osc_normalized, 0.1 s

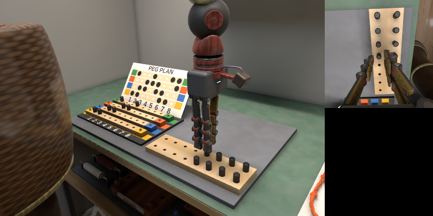R 289 -424 74, 0 0 -100, -96 26 0, 26. Camera -222 -579 386, 81 43 -39, 45 -89 -6

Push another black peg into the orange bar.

[0.000, 0.000, 0.000, 0.000, 0.000, 0.000, 0.60]
